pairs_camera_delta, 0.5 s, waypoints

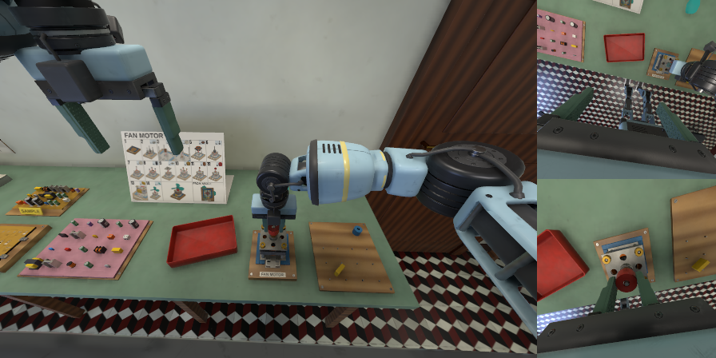R 15 143 529, 1 74 67, 100 2 -3, 33. L -201 -53 274, 0 74 67, 100 2 -2, 110. Base. Head 2 42. Camera 608, 0 -74 -67

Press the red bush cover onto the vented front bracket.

R: position x=+0 y=+12 z=+11 grip=-10 | L: position x=+0 y=+0 z=+0 | base forward=+0 left=+0 turn_left=+0.0
